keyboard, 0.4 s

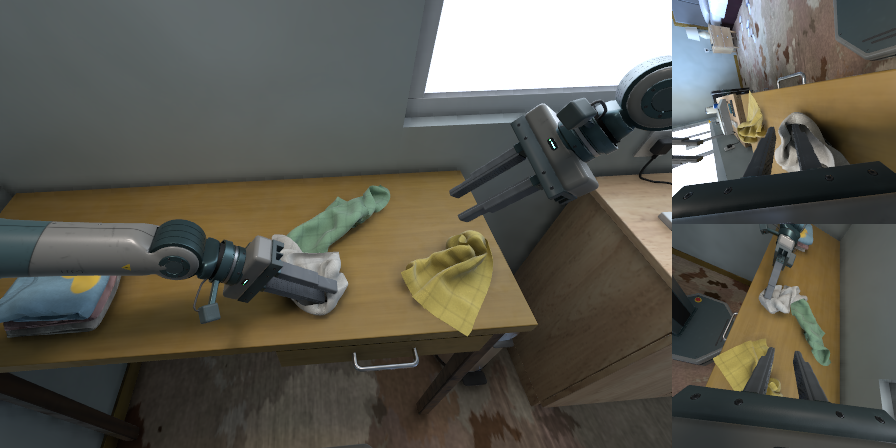R 212 388 384, -59 80 12, -16 -26 95, 35. L -22 539 305, 82 58 6, -57 82 -5, 31. Base. Head -5 49. Camera 1419, 0 75 66, 100 0 0

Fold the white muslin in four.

L> d16 f3 w1 x7
